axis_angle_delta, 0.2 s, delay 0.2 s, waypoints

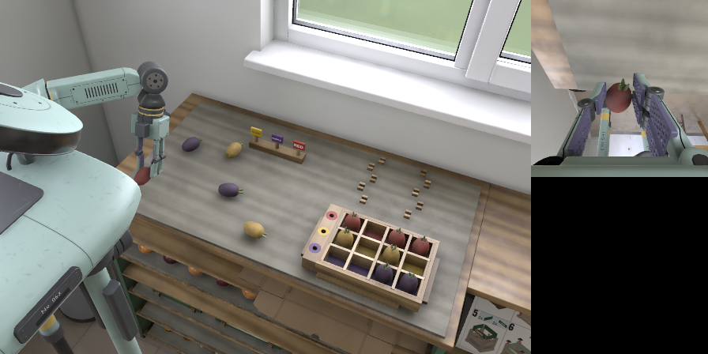R 520 93 95, -37 -3 -93, 7 -100 0, 37. Base. Camera -210 -618 1014, 64 31 -70, 44 -90 0

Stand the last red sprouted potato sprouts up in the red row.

position: 0.9 -5.2 0.6; rotation: -0.09 -1.00 0.00 7.2; gripper: 2.6
base: 0.0 0.0 0.0
